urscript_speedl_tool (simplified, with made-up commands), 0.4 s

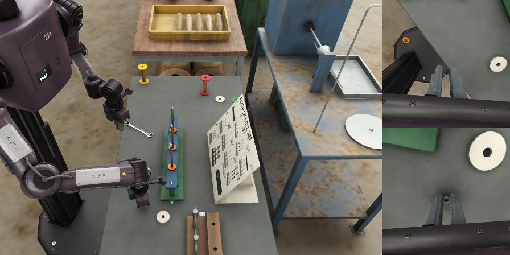R -172 1102 641, 0 100 0, 29 0 -96, 11. L -292 972 941, 0 100 0, 78 0 -62, 11. Base. Camera 1124, 1 72 70, 100 -2 0

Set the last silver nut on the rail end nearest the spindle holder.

right: speedl(in_tool([-0.067, 0.105, -0.138, 0.00, 0.00, 0.00]), a=5)
right: rq_move(255)
left: speedl(in_tool([0.001, 0.000, 0.000, 0.00, 0.00, 0.00]), a=5)
left: rq_move(254)
set_base([0.000, 0.000, 0.000])
